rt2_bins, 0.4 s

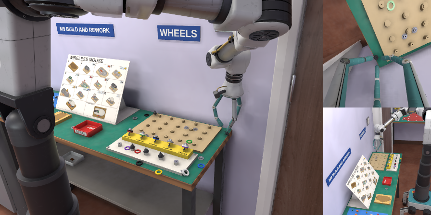R 627 -276 47, 11 11 -99, 76 63 16, 29, tips 0 -21 199, 18 10 200, -18 10 200. Camera -268 -622 545, 73 55 -40, 58 -81 -5

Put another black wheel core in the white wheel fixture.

0 128 128 119 132 123 99 213 128 128 128 128 128 128 128 128 128
